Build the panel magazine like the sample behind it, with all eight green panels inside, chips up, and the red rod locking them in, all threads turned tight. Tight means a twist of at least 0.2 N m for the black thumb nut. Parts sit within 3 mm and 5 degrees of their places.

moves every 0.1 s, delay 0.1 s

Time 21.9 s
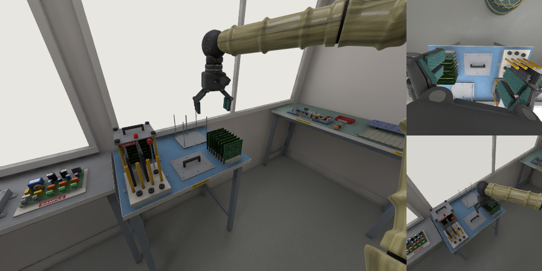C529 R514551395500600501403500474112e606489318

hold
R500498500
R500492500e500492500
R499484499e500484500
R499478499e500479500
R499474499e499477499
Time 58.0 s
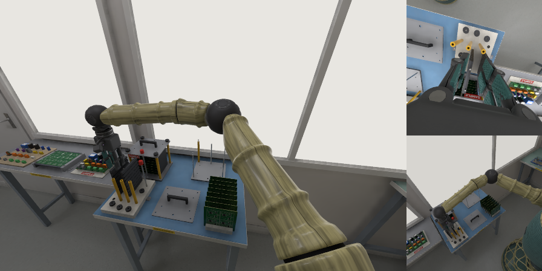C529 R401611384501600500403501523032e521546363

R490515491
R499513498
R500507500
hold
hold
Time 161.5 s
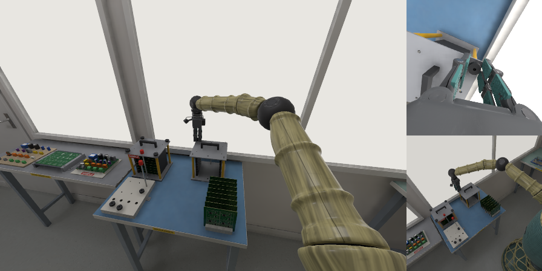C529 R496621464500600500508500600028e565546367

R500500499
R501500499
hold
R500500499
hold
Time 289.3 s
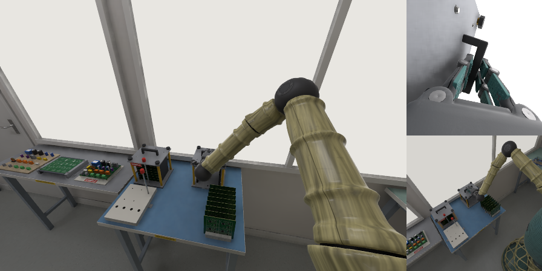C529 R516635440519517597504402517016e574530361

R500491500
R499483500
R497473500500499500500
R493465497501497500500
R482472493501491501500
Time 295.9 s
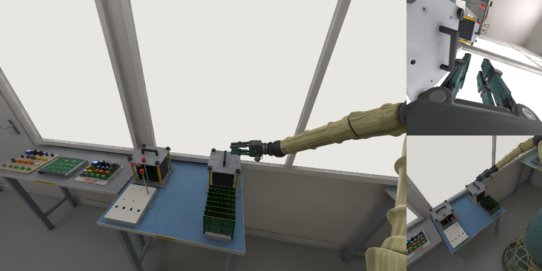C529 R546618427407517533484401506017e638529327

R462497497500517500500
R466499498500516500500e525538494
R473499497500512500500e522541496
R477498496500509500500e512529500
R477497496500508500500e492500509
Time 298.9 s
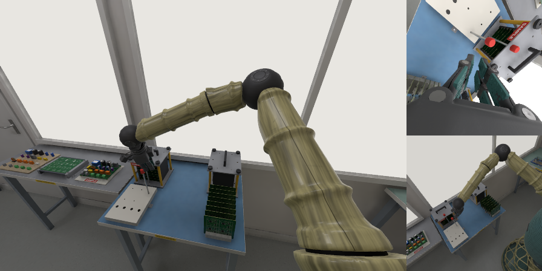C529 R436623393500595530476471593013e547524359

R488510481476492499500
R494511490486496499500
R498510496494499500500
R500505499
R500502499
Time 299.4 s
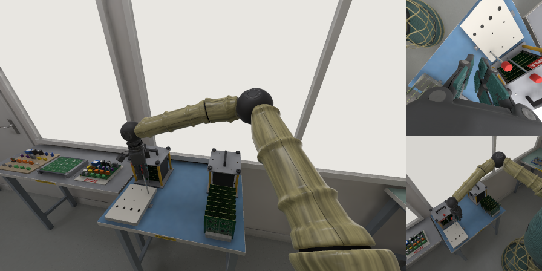C529 R431628386500600500467500594013e545539365

hold
hold
R501500501 B500500498
B500500488
B501500473
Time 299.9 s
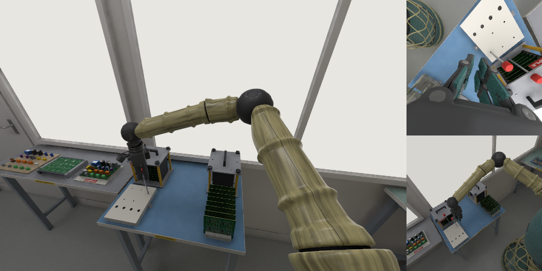C529 R432629386499600500467500594013e545539365

R502499500 B501500457
R503500501 B501500444
B501500434
B501500431
R500499499 B501500431
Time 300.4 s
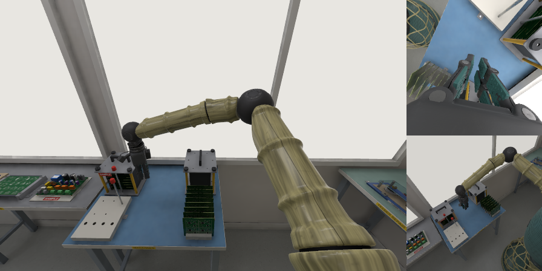C529 R432629386499600500467500594013e542539366

R500499499 B502500434
B502500443
B501500454
R498500499 B500500470
B499500485
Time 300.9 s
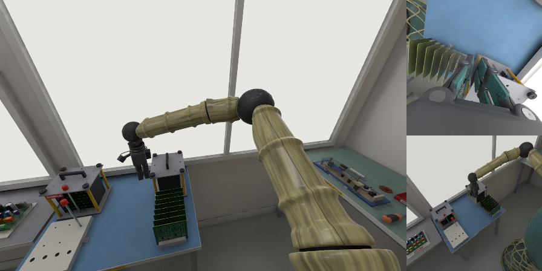C529 R432629386499600500467500594013e544539366

R497500499 B494500488
B486500476
B478501462
B476501459
R503498498 B482501469
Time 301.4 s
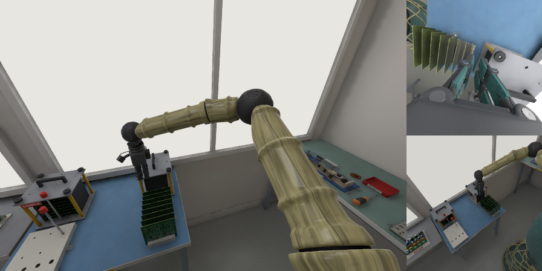C529 R432629386500600500467500594013e542539367

B492500486
R494504503
hold
hold
hold
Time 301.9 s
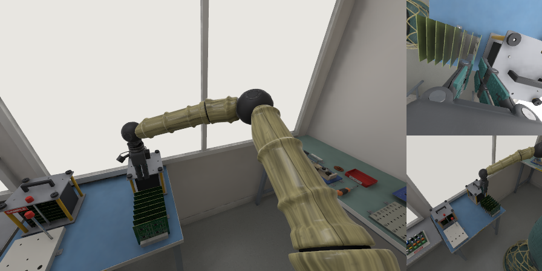C529 R432629386500600500467500594013e546539365

hold
hold
R499496501
R500492499
R500504500
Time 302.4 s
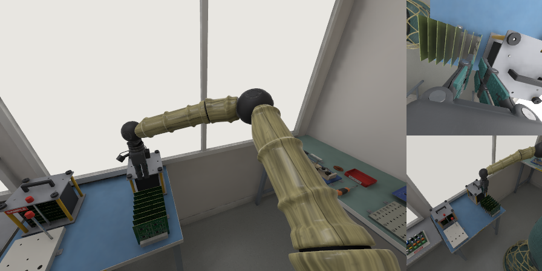C529 R431627386499600500467500594013e546539365

R500523501
R499536502499500499500
R499536501
R499528500
R500518500
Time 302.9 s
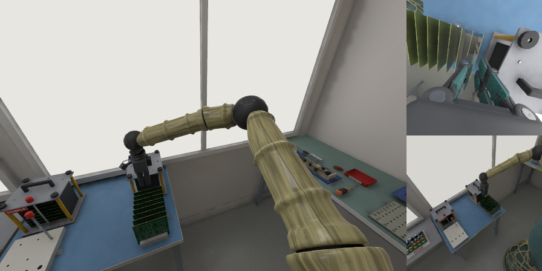C529 R431641387500600499467501594013e543545367

R500508499
hold
R500499500
hold
hold
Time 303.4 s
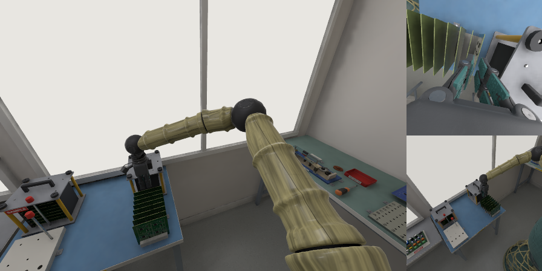C529 R431644387500600500467501594013e543547368

hold
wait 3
R500508502500499500500
R499516504
R499522504
R500522502501499500500
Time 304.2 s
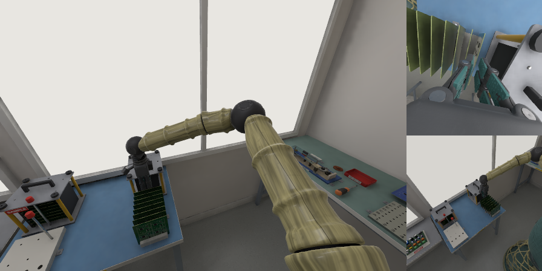C529 R431648388500600499466501594013e542549368

R501521500
R500516500
R500509500
hold
hold
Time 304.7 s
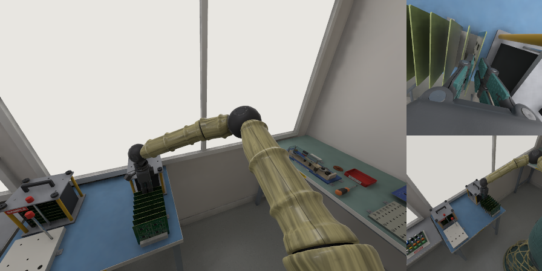C529 R431657389500600500465500594013e540554369

R500499499500500500487
hold
hold
hold
hold
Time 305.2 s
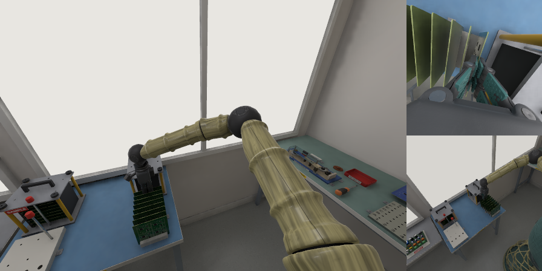C529 R431657388500600500465500594001e540554369

hold
R499491501
R499479501
R500463501
R501451501500501500500
R504443503498502501500
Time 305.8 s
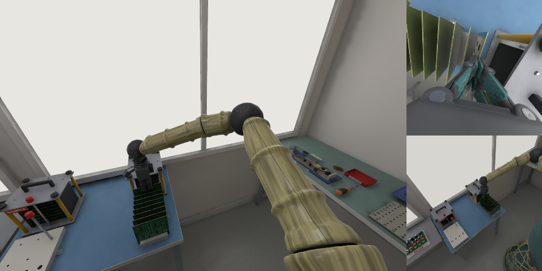C529 R431649388500600500465500594001e542550368

R508441507494504502500
R521451516487509505500
R534464525481514508500
R544479533476518511500
R548488536473521512500
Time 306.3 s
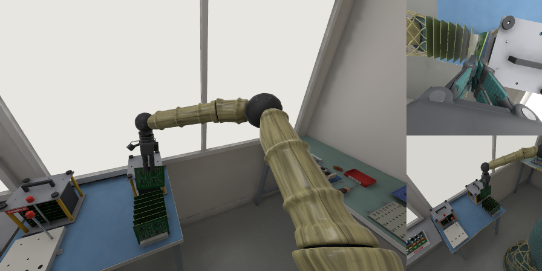C529 R440622395492598484477513596001e557544368

R549493537471522512500
R549494536471522512500
R550494537471522513500
R549497537472522513500
R546508539472522513500
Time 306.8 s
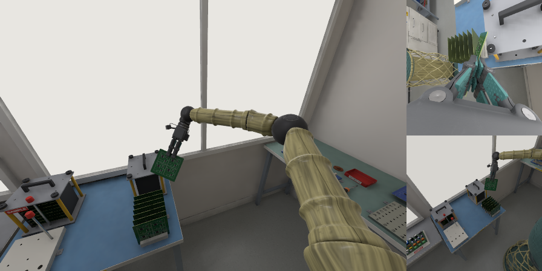C529 R466616413457575449505558581001e584564368

R540520538472521512500
R529533534475519511500
R520541528480516509500
R514548524483514508500e501554497
R509553522484512507500e494564494
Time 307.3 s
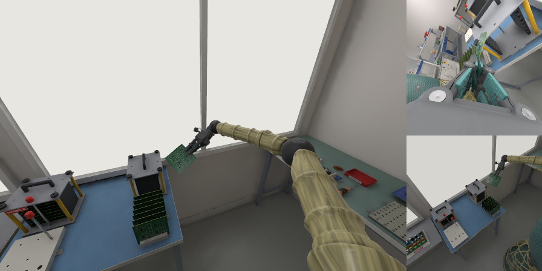C529 R484627432426537444511589544001e595588366

R505560521485511506500e486565493
R502562519487510506500e479565492
R500561518488510505500e472565490
R499562517488510505500e463565488
R495561514489509505500e455558487
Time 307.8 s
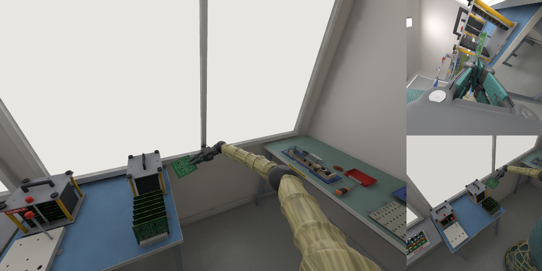C529 R488657443413514453507598518001e586621363

R490559511490509504500e447547490
R482546505492507503500e450534490
R474530497494504502500e464522491
R469515491497502501500e484515493
R468507488e497511494
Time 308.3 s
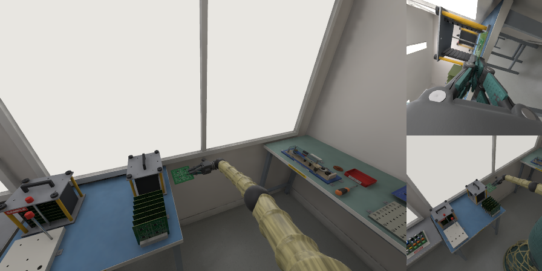C529 R482682448407501464500600501001e562642358

R472502490500501500500
R477501491
R486501494
R494500497
hold
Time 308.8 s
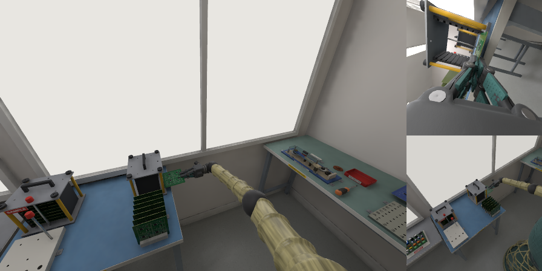C529 R468684444406500465500600500001e561646356

hold
hold
hold
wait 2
R495499497500500501500
R489497494500501502500
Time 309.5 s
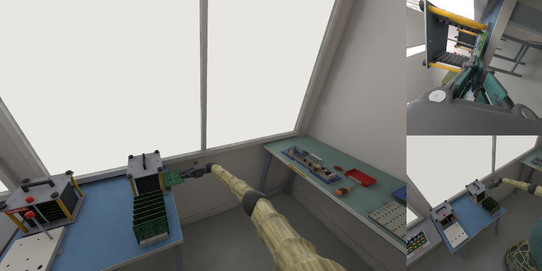C529 R468684444406500465500600500001e561646356

R486497492
R487498494
R488499495
R489500496
R494500497
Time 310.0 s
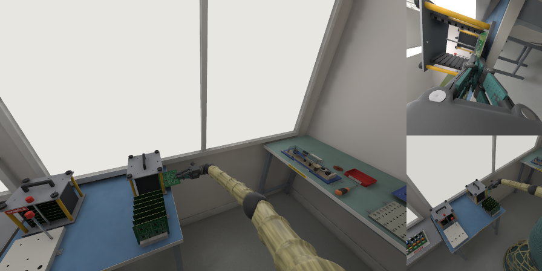C529 R461683441406499466498600500001e562649355

hold
hold
hold
R491500497
R482499493
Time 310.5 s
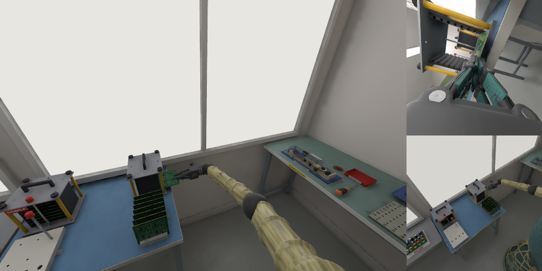C529 R460683440406499466498600500001e562649355

R472499489
R468500488
R472500489
R481500492
R491499496
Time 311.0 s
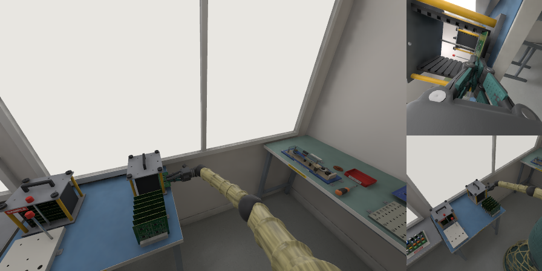C529 R447683435406498465498600500001e557651354

R497499499500500500510
R500499500500500500503
R503500501
R518500506
R532499512
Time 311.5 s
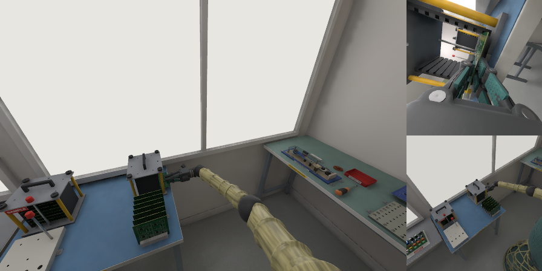C529 R446683435406498465498600500008e557651354

R526494510
R509490503
R489493496
R477497491
R471500489
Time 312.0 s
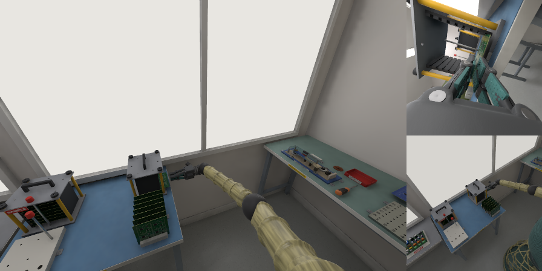C529 R452681437406499466498600500008e561650354

R473500490
R475499490
R479500492
R485500494
R489500496
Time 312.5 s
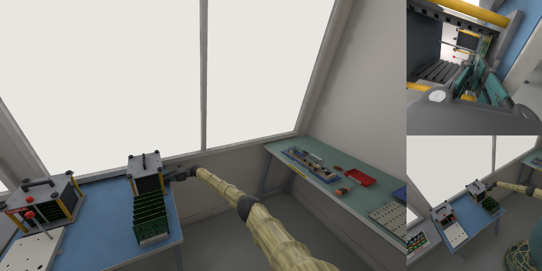C529 R439681432406498465498600500008e556651354

R494500498
hold
hold
R506500502
R516500505
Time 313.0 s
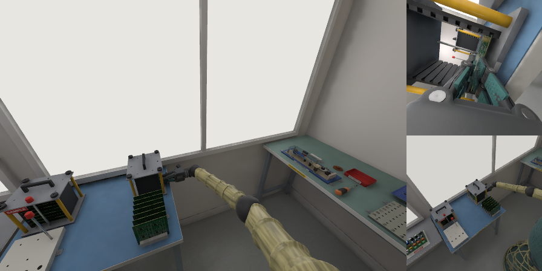C529 R437681432406499465498600500008e554652353

R529499510
R536494511502498499500
R533478503509493496500
R524459493515488493505
R519447486519485492500
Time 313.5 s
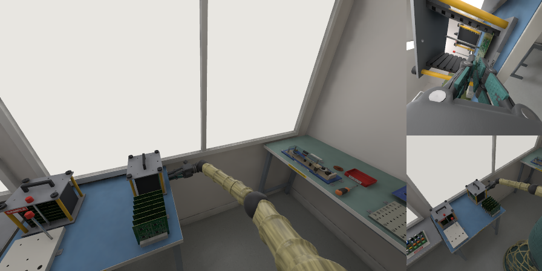C529 R452675434409505460502600509008e563648355

R518443483521484491500
R518442483521483490500
R518443483521483490500
R516443480523481489500
R512445476525480488500
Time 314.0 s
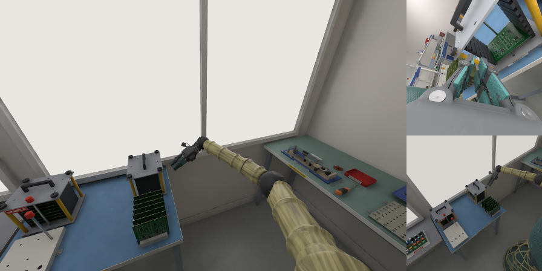C529 R462645426426539444511588547013e579626363

R503453472527478487500
R494465467529477487500
R481482462529477486500
R472496459529477486500
R464508458528478487500e470475508
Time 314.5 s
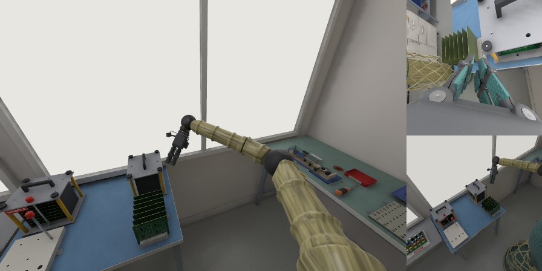C529 R459628409463580453501551586013e581600369

R461516458526479488500e464480507
R460520459525480488500e459481506
R461519460524482489500e458482504
R466518466520485491500
R474517474516488493500
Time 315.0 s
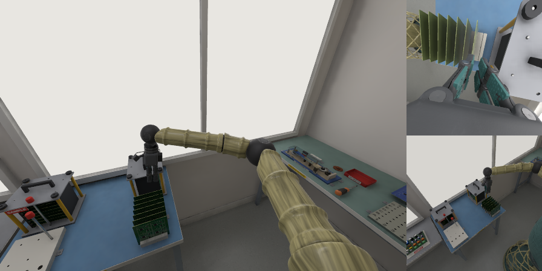C529 R439638387495599489474509596013e563590373

R486518486509493496500
R495515495
R500509499
R501503500
hold
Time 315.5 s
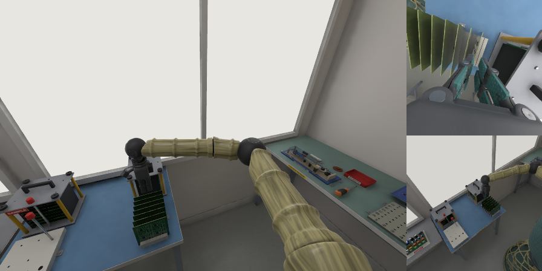C529 R433646382500600500466500594013e553588373

hold
hold
hold
hold
hold
R500507499
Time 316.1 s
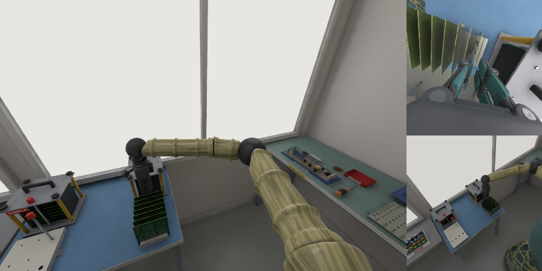C529 R434646382500600500466500594013e553589373

R500516499e500510500
R500522500e499513500
R500523500e501515499
R500519500
R500516499
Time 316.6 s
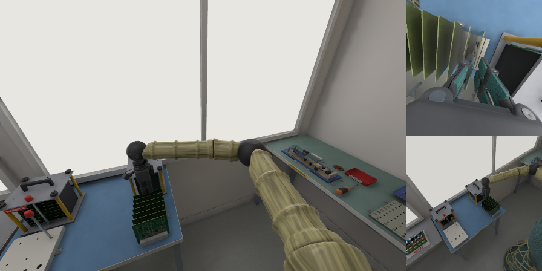C529 R434651382500600500466500594013e553591373

R500510499
hold
hold
R500499500501500500487
hold
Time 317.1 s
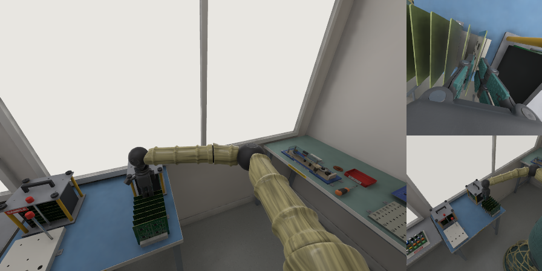C529 R434657382500600500466500594013e553595372

hold
R499500501
R499500501500500500500
hold
hold
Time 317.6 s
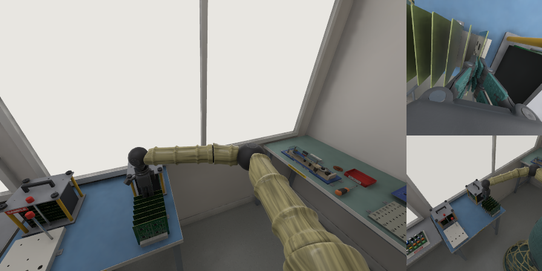C529 R434657382500600500466500594001e553594373

R499491501
R501482502
R509476507498502502500
R521477513495504503500
R537486523491507504500e539504499
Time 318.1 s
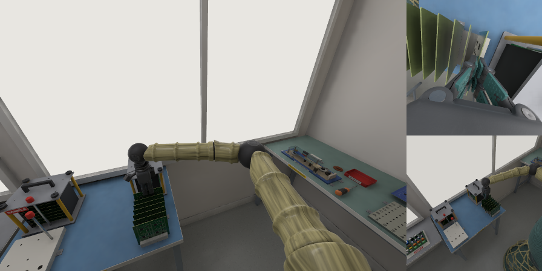C529 R435651383500600499466501594001e556591373

R547497530488510505500e548514496
R552503534486511506500e552518493
R552502534486510506500e549515491
R552503532487510506500
R551502532487510506500
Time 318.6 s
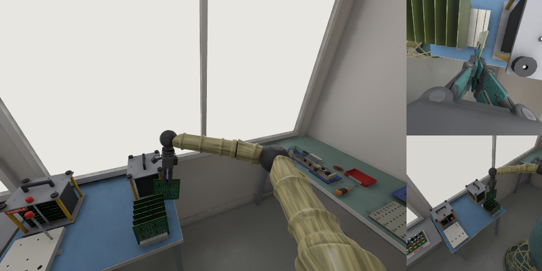C529 R459648398488597479481519596001e579597370

R552502533487510506500
R552503533486510506500e530512490
R551502533487511506500e527512490
R550503533486511506500e522510491
R549504535484512507500e515513492
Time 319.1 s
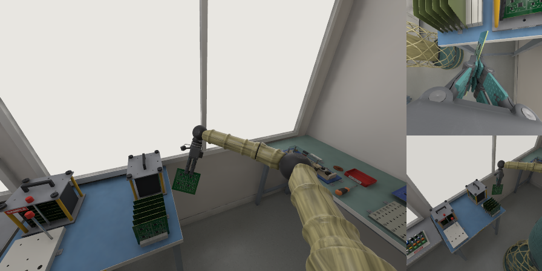C529 R487649416470587460496541591001e598602364

R545508537481514508500
R533515537478518509500
R518520535474521511500
R494526528472522512500
R472530520472522513500
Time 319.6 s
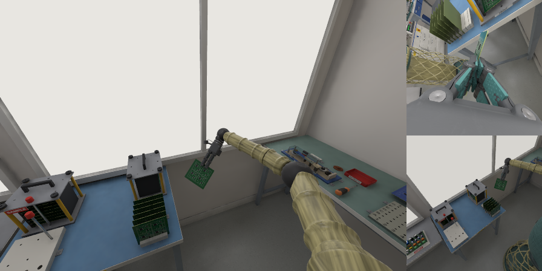C529 R508655435442560444510573568001e598612362

R455533513473522512500
R448533510474521512500
R446532508474521512500e461547490
R448531507475519511500e462549484
R454523502482514508500
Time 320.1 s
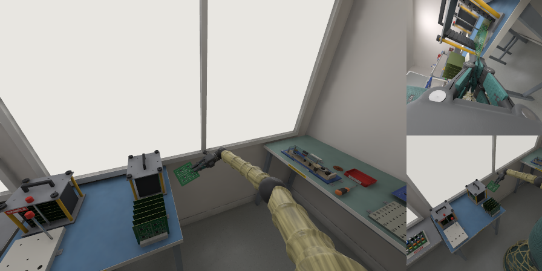C529 R488671444413515454507598520001e577634360

R461512496490509504500
R469503493496504502500
R478500492
R486499495
hold
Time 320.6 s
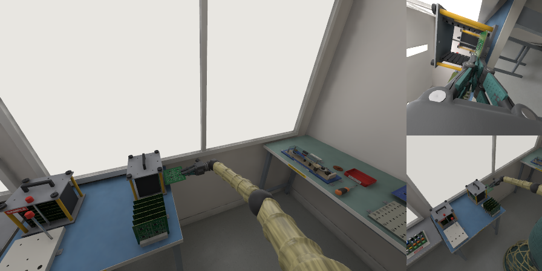C529 R470678444406500465499600501001e568646356

hold
hold
hold
hold
hold
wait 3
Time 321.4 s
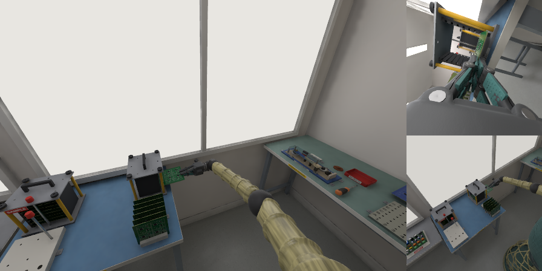C529 R469678443406500465500600501001e568646356

hold
R494500497
R488501495499501501500
R485501494
R486500494500500501500
R487499495
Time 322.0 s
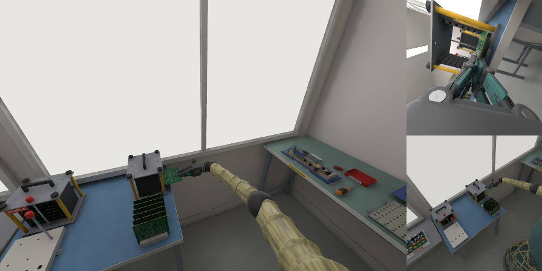C529 R464678441406499466499600500001e567647355

R489500495
R494500497
R498500499
hold
hold
R492500497
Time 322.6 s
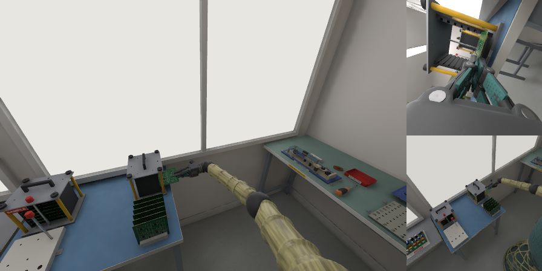C529 R460678440406499466498600501001e566648355

R483499493
R472499489
R468500488
R471500489
R480499492
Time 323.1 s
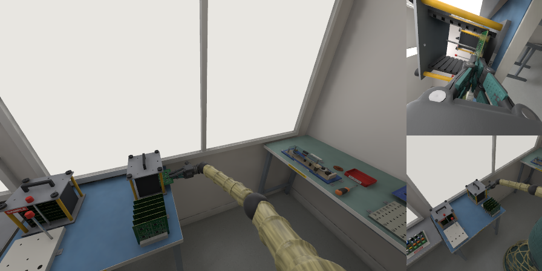C529 R450678436406499465498600501001e562649355

R491499496
R498499498500500500510
R500500500500500500503
R503500501
R518500507
